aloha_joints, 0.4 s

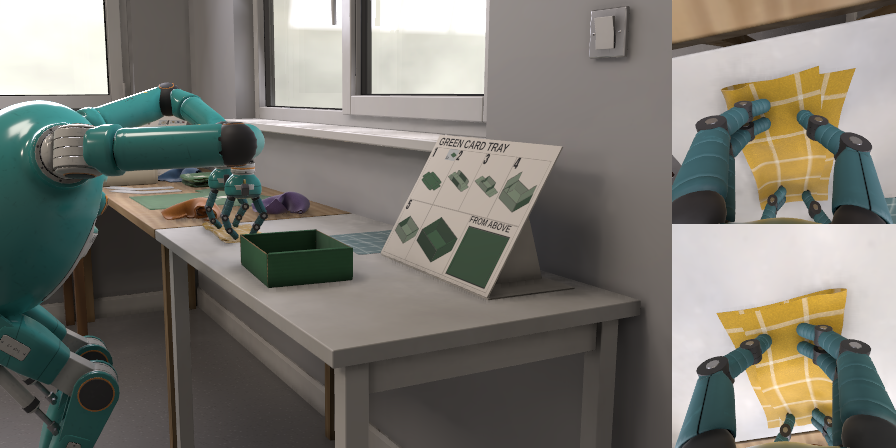R joints 118 55 -75 106 93 -89 -94, 494 -73 18, -1 1 -100, -99 14 1, 27, tips 0 -22 145, 12 22 147, -12 22 147. L joints 138 58 -101 109 -77 71 68, 491 90 18, 1 0 -100, 99 -14 0, 29, tips 0 23 145, 12 -23 147, -12 -22 146. Torso joints 271. Base. Camera 11 -1948 365, 36 92 -17, 93 -36 -1
[2.401, 1.013, -1.768, 1.906, -1.348, 1.240, 1.181, 0.23, 0.000, 0.023, 0.145, 0.012, -0.023, 0.147, -0.012, -0.022, 0.146, 2.056, 0.952, -1.301, 1.852, 1.621, -1.548, -1.643, 0.22, 0.000, -0.022, 0.145, 0.012, 0.022, 0.147, -0.012, 0.022, 0.147, 0.271, 0.000, 0.000, 0.000]

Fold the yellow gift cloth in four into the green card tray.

[2.394, 1.003, -1.765, 1.874, -1.345, 1.243, 1.161, 0.23, 0.000, 0.023, 0.145, 0.012, -0.023, 0.147, -0.012, -0.022, 0.147, 2.054, 0.949, -1.301, 1.833, 1.619, -1.548, -1.658, 0.23, 0.000, -0.024, 0.146, 0.012, 0.023, 0.147, -0.012, 0.022, 0.147, 0.271, 0.000, 0.000, 0.000]
